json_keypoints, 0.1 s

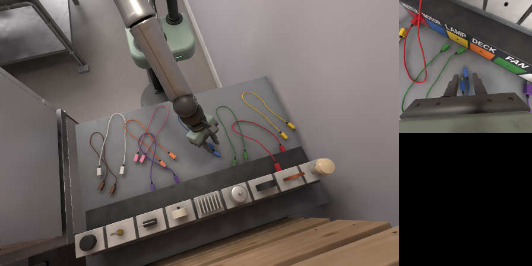R 659 122 69, 43 31 -85, 59 -81 0, 32. Camera 873 6 804, -35 10 -93, 29 96 0
{"arm": {"points": [607.5, 84.9, 170.4, 644.0, 143.4, 68.7, 674.8, 101.0, 68.9]}}

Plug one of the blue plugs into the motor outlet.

{"arm": {"points": [613.4, 89.9, 153.8, 648.7, 150.6, 52.2, 682.5, 103.0, 52.4]}}
